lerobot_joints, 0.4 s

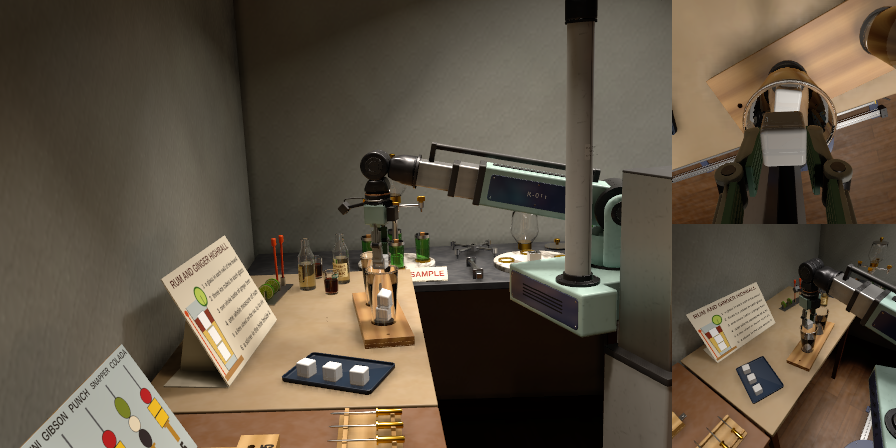R joints -61 101 40 62 0 -102 10, 315 482 199, -1 0 -100, 78 -63 -1, 32. Torso joints 685. Base. Camera -1237 1023 614, 95 -26 -20, -28 -96 -6
{"j1.pos": -61.0, "j2.pos": 101.5, "j3.pos": 40.0, "j4.pos": 62.3, "j5.pos": 0.4, "j6.pos": -101.7, "j7.pos": 9.8, "grip.pos": 33, "t1.pos": 684.7, "forward.pos": 0.0, "left.pos": 0.0, "turn_left.pos": 0.0}

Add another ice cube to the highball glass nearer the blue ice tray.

{"j1.pos": -60.5, "j2.pos": 96.8, "j3.pos": 36.1, "j4.pos": 58.1, "j5.pos": 0.1, "j6.pos": -97.0, "j7.pos": 9.2, "grip.pos": 49, "t1.pos": 684.8, "forward.pos": -0.2, "left.pos": 0.1, "turn_left.pos": 0.0}
